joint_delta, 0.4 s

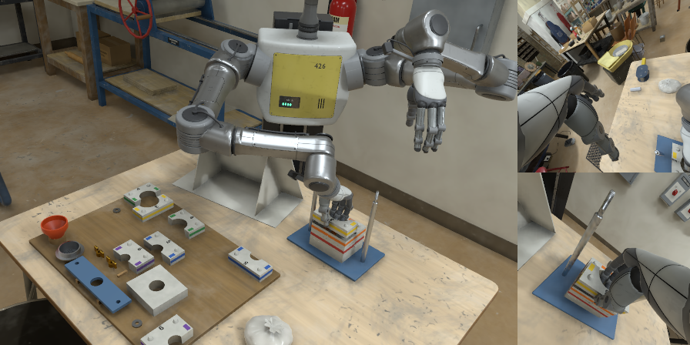R joints 75 31 -71 100 112 -68 -61, 507 63 125, 0 1 -100, -72 69 1, 16, tips 15 31 134, 24 67 135, 7 59 135, -11 68 131. L joints 85 64 -47 119 76 -99 70, 621 195 463, 0 0 -100, -100 0 0, 104, tips 9 10 133, 25 -112 135, 6 -113 135, -11 -113 131. Torso joints 672. Base. Camera 1613 -204 953, -85 4 -52, 2 100 6

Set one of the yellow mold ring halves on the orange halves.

R490495494495490504491485t498520494i499490497m500493497r500498499 B500500500
